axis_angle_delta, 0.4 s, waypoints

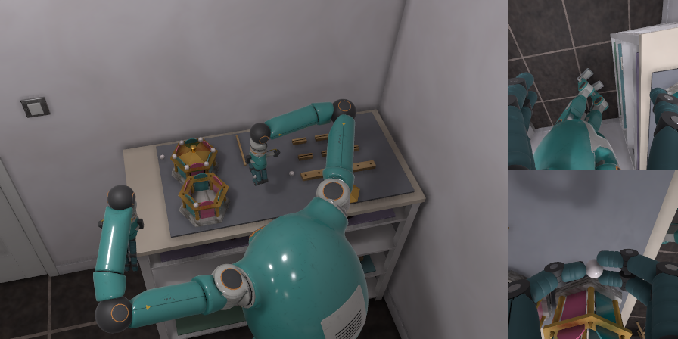R 395 -208 116, 1 5 -100, -93 36 1, 11, tips 0 -16 130, 12 12 131, -12 12 131. L 355 340 287, 0 1 -100, 73 -69 -1, 126, tips 0 75 145, 12 -74 147, -12 -74 147. Base. Camera -521 710 1682, 46 -46 -76, -69 -72 1

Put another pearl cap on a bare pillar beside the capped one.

right position: 1.6 13.5 2.9; rotation: 0.03 0.01 1.00 15.9; gripper: 0.9; thumb: 0.0 0.0 -0.1; index: 0.0 -0.1 -0.1; middle: 0.0 -0.1 0.0
left position: 0.0 0.0 0.0; rotation: -0.92 -0.40 -0.03 0.1
base: 0.0 0.0 0.0
